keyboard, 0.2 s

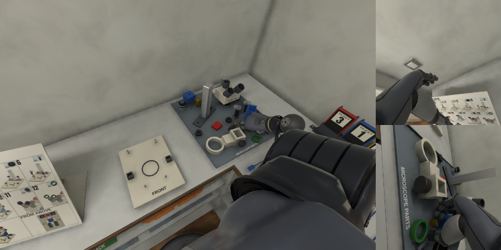R 288 615 484, 20 87 46, -92 0 40, 28, tips 15 25 125, 24 68 125, 6 68 125, -10 40 66, -22 39 60. L -475 202 176, 0 100 0, 65 0 -76, 96, tips 15 12 123, 21 -106 124, 4 -106 125, -13 -107 122, -28 -104 102. Base. Head -40 50. Camera 645, 0 77 64, 100 0 0

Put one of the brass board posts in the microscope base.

R> f1 x2 thumb 0 3 0 index 0 -2 0 middle 0 -2 0
